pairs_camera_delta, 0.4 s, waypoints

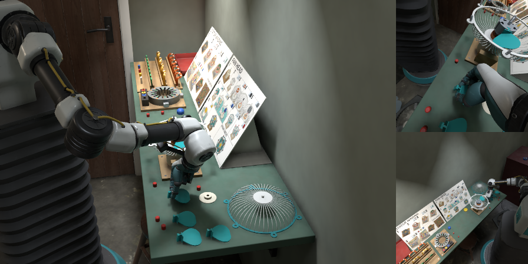R -78 188 1293, -27 93 25, -18 -30 94, 8, tips 15 29 124, 16 61 125, 7 44 67, -9 40 59, -21 39 53. Base. Camera 848, -1 -87 -50

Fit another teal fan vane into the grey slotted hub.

position x=+10 y=-9 z=-5 rotation rx=+0.1 ry=+0.0 rz=+0.0 grip=-8 thumb thumb_x=+1 thumb_y=+12 thumb_z=-4 index index_x=+2 index_y=-12 index_z=-4 middle middle_x=+0 middle_y=+0 middle_z=-4 ring ring_x=+0 ring_y=+0 ring_z=-1 little little_x=+0 little_y=+1 little_z=-1 | base forward=+0 left=+0 turn_left=+0.0
